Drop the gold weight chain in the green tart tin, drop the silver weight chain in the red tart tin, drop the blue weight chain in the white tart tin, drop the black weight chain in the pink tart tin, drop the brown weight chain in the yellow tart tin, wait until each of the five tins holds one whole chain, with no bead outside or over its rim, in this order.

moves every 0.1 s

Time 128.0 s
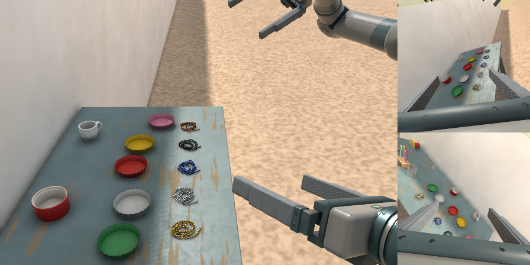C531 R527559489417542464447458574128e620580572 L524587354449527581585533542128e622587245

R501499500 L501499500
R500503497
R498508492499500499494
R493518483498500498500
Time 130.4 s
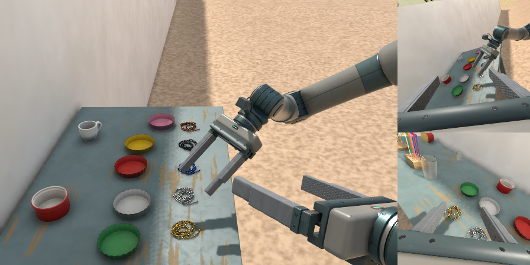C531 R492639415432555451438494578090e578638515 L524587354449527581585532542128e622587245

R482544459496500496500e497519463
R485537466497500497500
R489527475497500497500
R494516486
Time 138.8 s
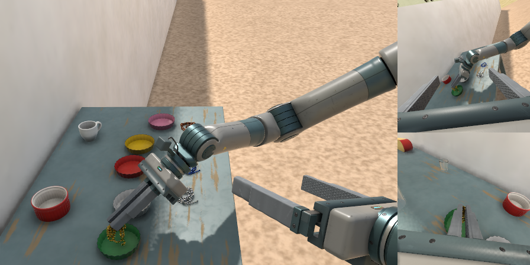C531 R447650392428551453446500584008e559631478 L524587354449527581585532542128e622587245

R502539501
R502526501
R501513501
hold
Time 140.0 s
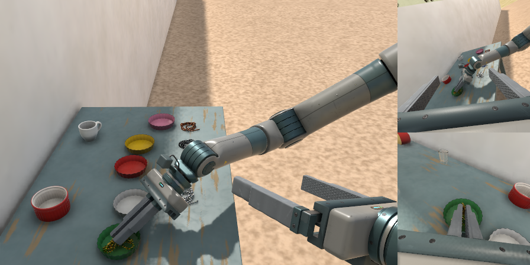C531 R447659392428551453446500584008e562636476 L524587354449527582585532542128e622587245

hold
R501499501500500500534
hold
hold
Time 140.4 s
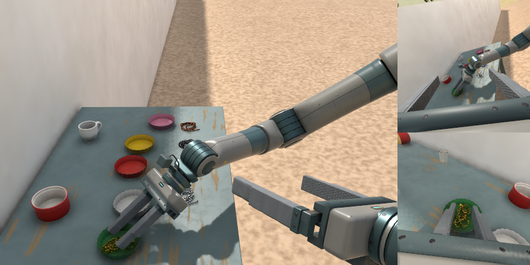C531 R447659392428551453446500584042e562636476 L524587354449527582585532542128e622587245

hold
R502498501
R503493502
R505487504
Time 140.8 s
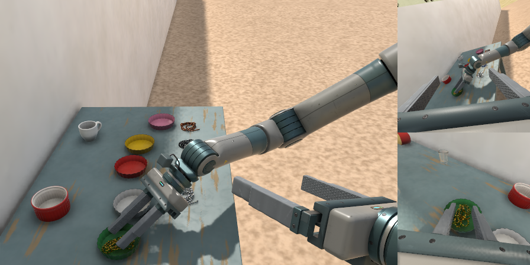C531 R448658392428551453446500584042e562636477 L524587354449527582585532542128e622587245

R508477506
R511470508500500500540
R511471508500500500540
R509477506500500500537
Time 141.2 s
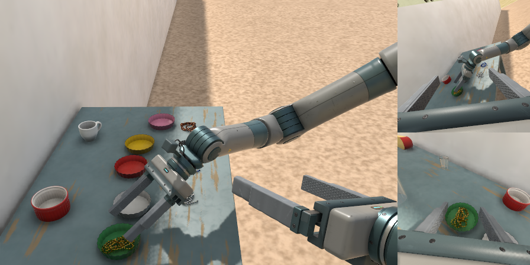C531 R451650394428551453446500584090e562635480 L524587354449527582585532542128e622587245

R506487503
R503493502
hold
hold
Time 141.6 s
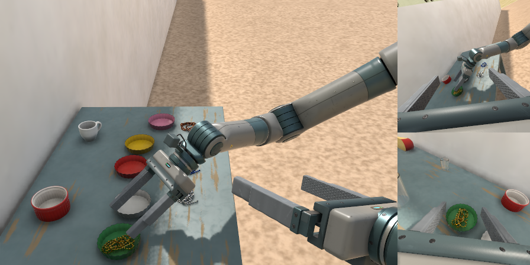C531 R452647394428551454446500584090e562634481 L524587354449527582585532542128e622587245

hold
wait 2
R505499506
R512499514
R522500527500501499500
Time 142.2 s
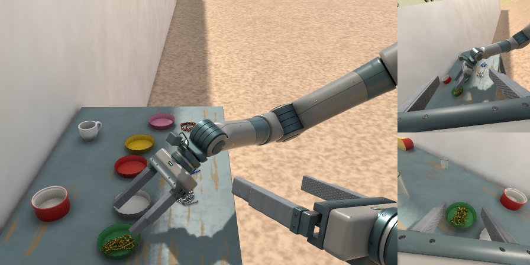C531 R454647397428551454446500584090e562635483 L524587353449527582585532542128e622587245

R532500538
R539501547501502498500
R543502550501502498500e526510551
R544502552502502498500e528508552
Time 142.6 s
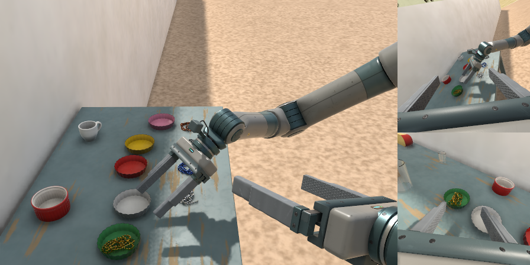C531 R467648412427553456448500586090e570640498 L524587354449527582585532542128e622587245

R544504552502502498500e530506551
R543509550501502497500
R540514546
R531515536501501498500
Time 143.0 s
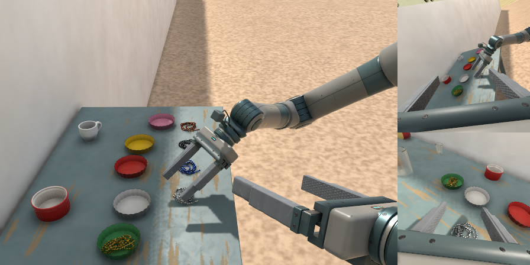C531 R481651428428555458450500587090e581642514 L524587354449527582585532542128e622587245

R522513525
R512508513
hold
hold
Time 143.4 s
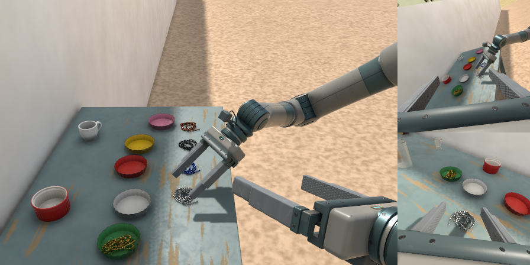C531 R485654433428556459451500587090e587644520 L524587354449527582585532542128e622587245

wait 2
R501499501
R501501501
R501506502
R502513502
R502520502
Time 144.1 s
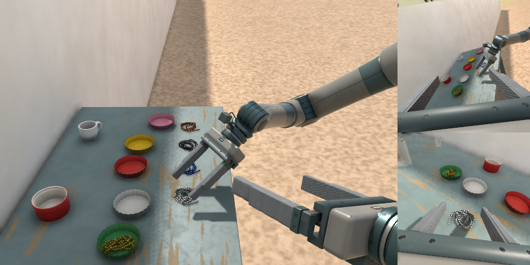C531 R485656433428556459450500587090e588644520 L524587354449527582585532542128e622587245

R502521502
R501518501
R501511501
hold
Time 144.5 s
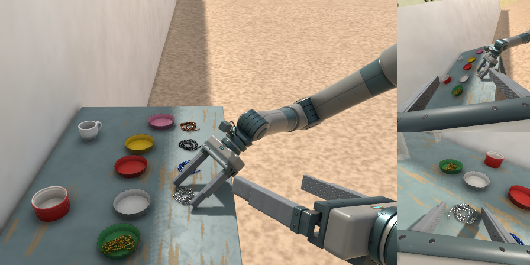C531 R485663433428556459450500587090e591647520 L524587354449527582585532542128e622587245

hold
hold
R501501501500500499460
R501501501500500499460
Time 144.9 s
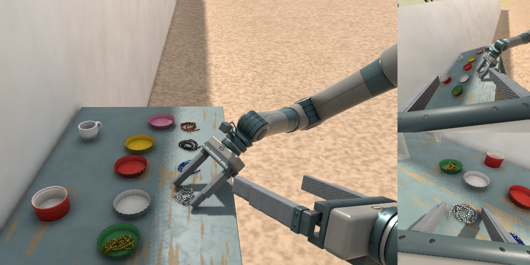C531 R485663433428556459450500587089e591647520 L524587354449527582585532542128e622587245

R501501501500500499460
R501501500500500500460
R501501500500500500490
R500501500500500500490
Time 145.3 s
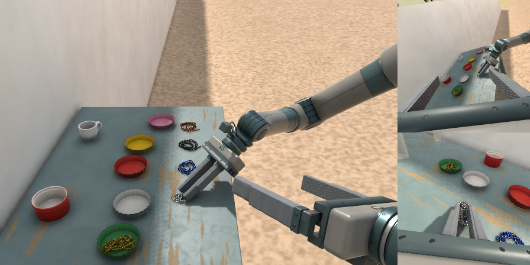C531 R485663434428556460451500587026e591647520 L524587354449527582585532542128e622587245

R500501499500500499490
R500501500500500499468
hold
hold
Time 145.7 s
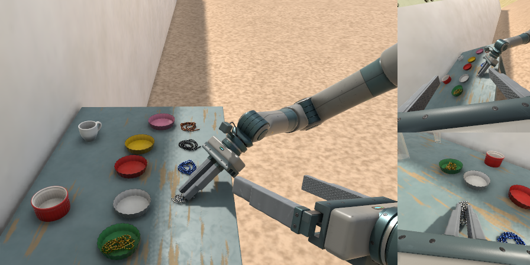C531 R485663433428556459451500587015e591647520 L524587353449527581585532542128e622587245

hold
hold
R500496501
R500489502
R500475501
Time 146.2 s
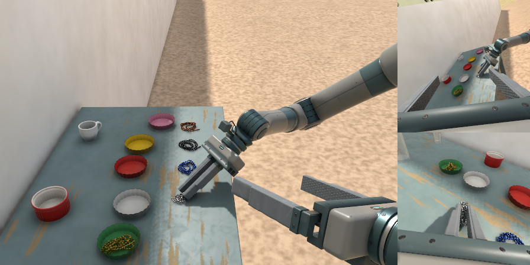C531 R485661433428557459451500587015e591647520 L524587354449527582585532542128e622587245

R501462501e485484505
R501448501
R501440501
R501435500
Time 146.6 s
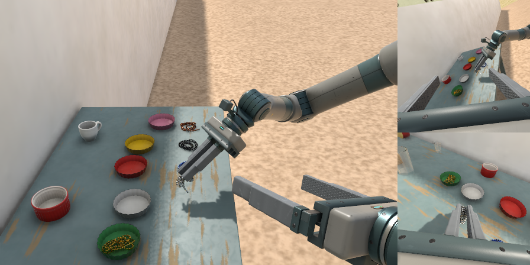C531 R485644434428556460451500587015e585640521 L524587354449527582585532542128e622587245

R501435500
R501440501
R501447501
R501460501
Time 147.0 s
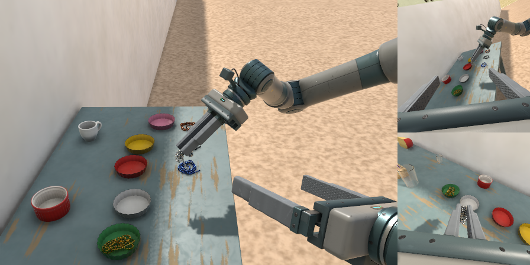C531 R485624434428557460451500587015e576631521 L524587354449527582585532542128e622587245

R501473501
R501486501
R501493501
hold
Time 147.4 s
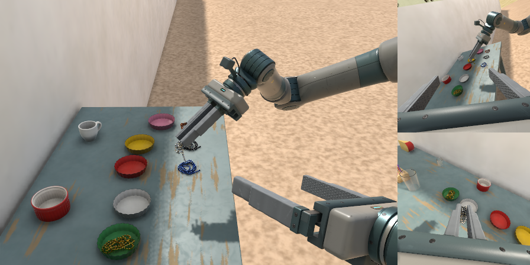C531 R485620434428557459451500587015e573628520 L524587354449527582585532542128e622587245

hold
hold
hold
hold
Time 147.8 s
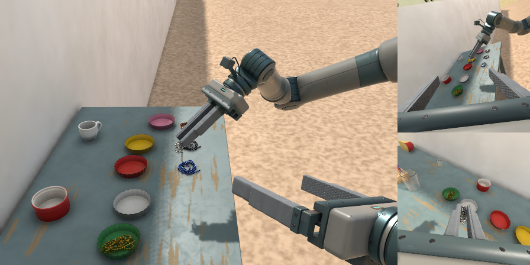C531 R485619434428557459451500587015e573628520 L524587354449527582585532542128e622587245

R501500501
hold
hold
hold
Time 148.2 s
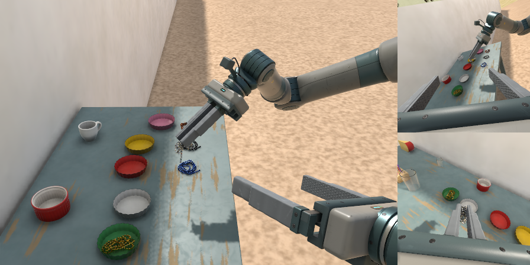C531 R485620434428557459451500587015e573628520 L524587354449527582585532542128e622587245

hold
hold
hold
hold
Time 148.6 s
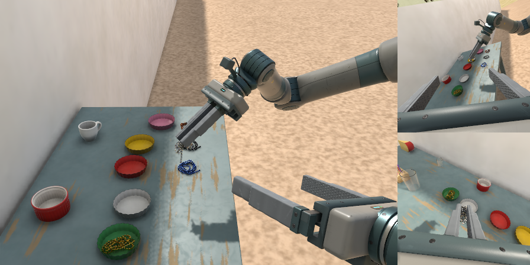C531 R485620434428557459451500587015e573628520 L524587354449527582585532542128e622587245

hold
hold
hold
hold
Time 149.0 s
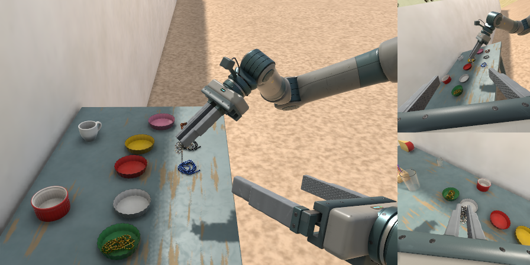C531 R485620434428557459451500587015e573628520 L524587354449527582585532542128e622587245

hold
hold
hold
hold
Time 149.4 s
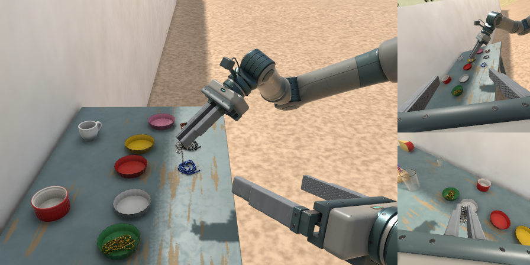C531 R485620434428557459451500587015e573628520 L524587354449527582585532542128e622587245

hold
hold
R498499504
R494499507500501501500
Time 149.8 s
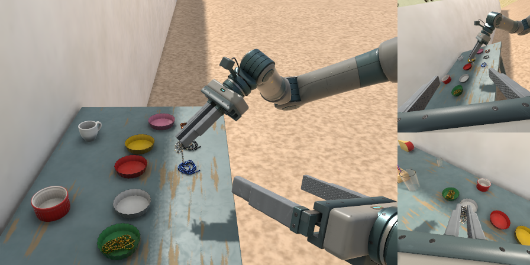C531 R484620434428557460451500587015e573628520 L524587354449527582585532542128e622587245

R486499512499502501500
R479499516499504501500
R470499523499506501500
R462498529500508502500
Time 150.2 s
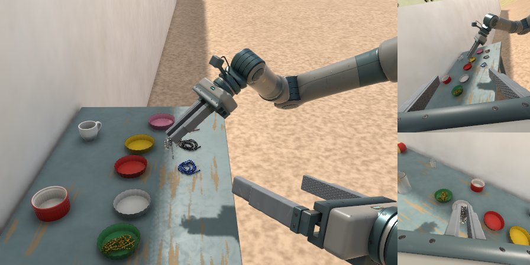C531 R476620440426556463455501589015e572627521 L524587354449527581585532542128e622587245

R455498534500509502500
R451498537500510502500
R450499539499511503500
R450499539499511503500
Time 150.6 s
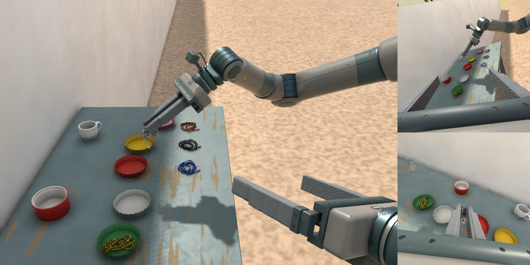C531 R460620452421554471465500594015e570624520 L524587354449527581585532542128e622587245

R454499536499510503500
R459499532499509502500
R467504526500507502500
R474510521500506501500
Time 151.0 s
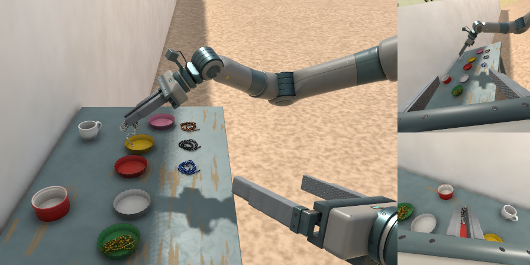C531 R445620462417552478475500597012e567622518 L524587354449527581585532542128e622587245

R484524514500504501500
R491535508
R497546504e510519497
R499550501e511520496
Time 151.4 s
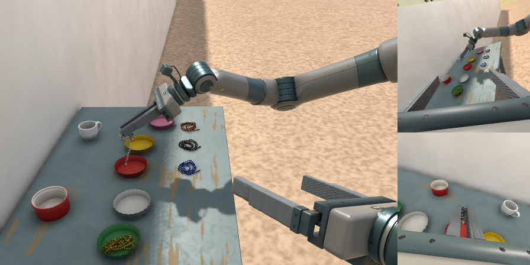C531 R442633465417552480477500597012e568626516 L524587354449527581585532542128e622587245

R501553501
R501553500
R502551500
R502546500
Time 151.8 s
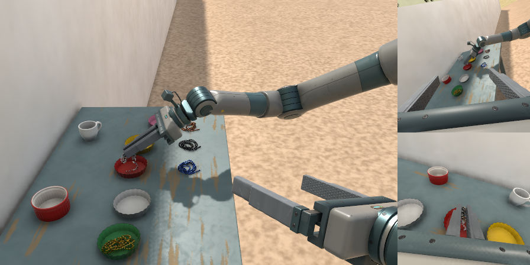C531 R442651465417552480477500597012e573633515 L524587354449527581585532542128e622587245

R502534501
R501523501
R501512501
hold
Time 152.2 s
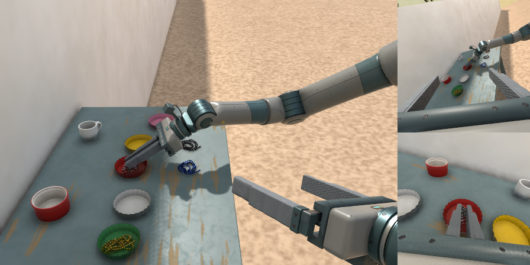C531 R442659465417552480477500597012e575637513 L524587354449527582585532542128e622587245

hold
hold
hold
hold
hold
R501498500
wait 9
R501499501500500500530
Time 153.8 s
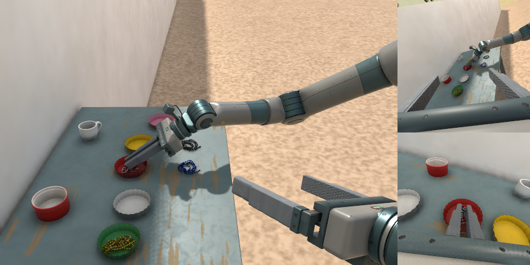C531 R442659465417552480477500597012e575637513 L524587354449527582585532542128e622587245

hold
hold
hold
R501497501
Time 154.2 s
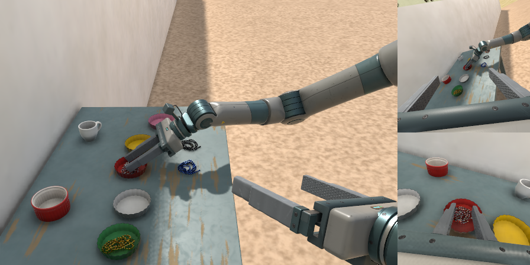C531 R442659465417552480477500597042e575637513 L524587354449527582585532542128e622587245

R503493501
R506485502
R511476503
R513470504500500500540
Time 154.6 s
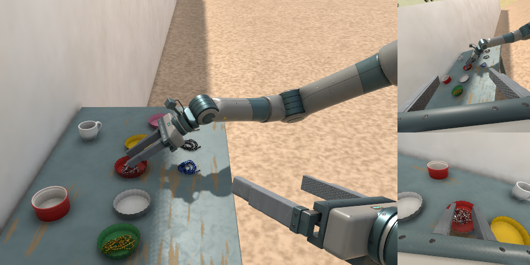C531 R444654465417552480477500597042e575636514 L524587354449527582585532542128e622587245

R512472504500500500540
R509479503500500500540
R506488501
hold
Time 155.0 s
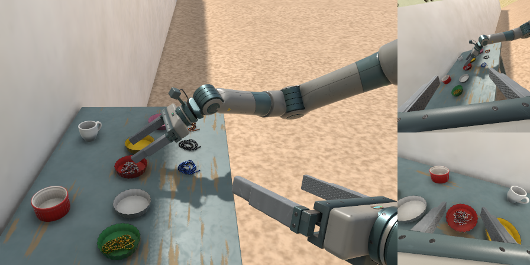C531 R447648466417552480477500597090e576635517 L524587354449527582585532542128e622587245

R501498501
hold
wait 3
R509499501
R518499501500499499500
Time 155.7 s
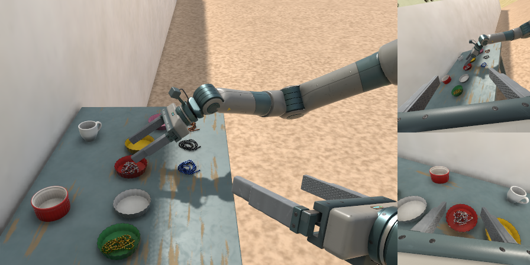C531 R447647466417552480477500597090e576635518 L524587354449527582585532542128e622587245

R535500501500498499500
R549500502501496498500e526505527
R561503502501495497500e533506533
R566504502501495497500e536504534
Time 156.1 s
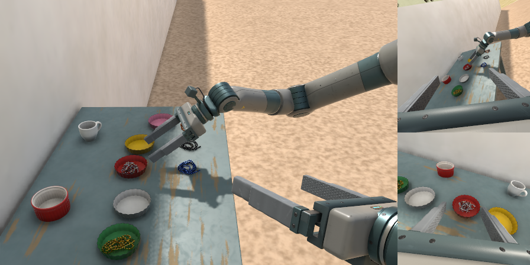C531 R461648466418553478474500597090e585637526 L524587354449527582585532542128e622587245

R566509501500495497500e538505531
R561514500500495497500e538504528
R548515500
R533513500500497498500
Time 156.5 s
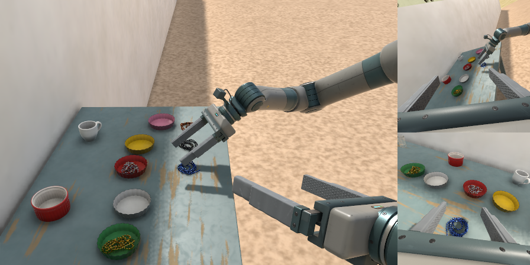C531 R482652466421556475469500595090e598639536 L524587354449527582585532542128e622587245

R518508500
hold
hold
hold
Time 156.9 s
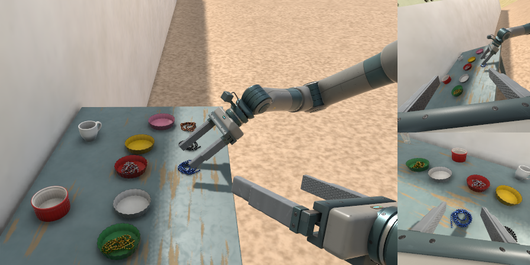C531 R486654466422557473468500595090e601639537 L524587354449527582585532542128e622587245

hold
R501504500
R500509499
R500517498501500500500
R499522499
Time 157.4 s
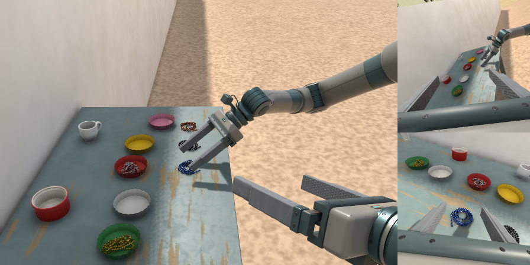C531 R486657466422557473468500595090e601640537 L524587354449527582585532542128e622587245

R500521499
R501516500
hold
R501503500
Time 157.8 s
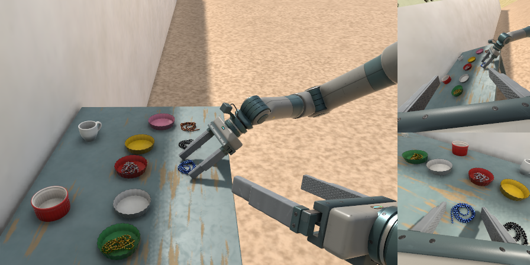C531 R486663466422557474468500595090e603643535 L524587354449527582585532542128e622587245

hold
hold
R501501500500500500460
R501501500500500500460
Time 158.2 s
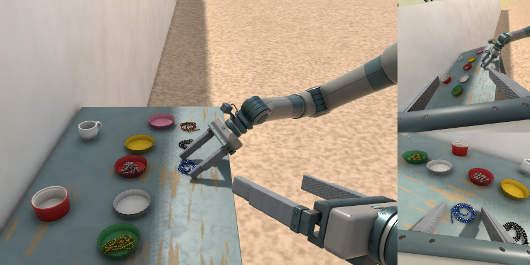C531 R486663466422557474468500595073e603643535 L524587354449527582585532542128e622587245

R501501500500500500460
R501501501500500500460
R500501501500500499490
R500501501500500499490
